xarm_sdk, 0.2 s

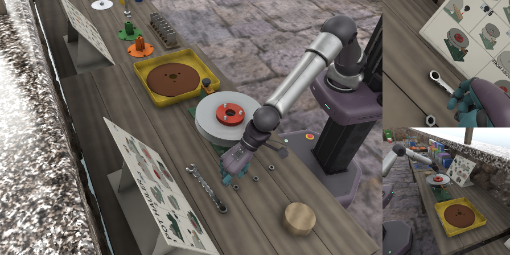R 647 354 813, 0 0 -100, 91 42 0, 16, tips 17 25 107, 17 69 108, 6 43 75, -10 40 66, -21 39 60. Base. Camera 915 874 1674, -16 -66 -73, -98 22 1
arm.set_servo_cartesian([647.5, 354.2, 813.4, -179.8, 0.1, 114.5])
arm.set_gripper_position(144)
arm.move_thumb(16.9, 24.9, 106.7)
arm.move_index(17.0, 69.0, 107.8)
arm.move_middle(6.3, 43.3, 74.5)
arm.move_ring(-9.8, 40.2, 66.3)
arm.move_little(-21.5, 39.0, 59.8)
base.move(0.0, 0.0, 0.0)

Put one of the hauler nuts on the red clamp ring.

arm.set_servo_cartesian([647.2, 354.3, 802.0, -179.9, 0.3, 114.1])
arm.set_gripper_position(147)
arm.move_thumb(17.0, 24.8, 106.7)
arm.move_index(17.4, 69.2, 108.0)
arm.move_middle(5.9, 44.0, 73.8)
arm.move_ring(-9.6, 40.2, 66.3)
arm.move_little(-20.9, 39.6, 59.5)
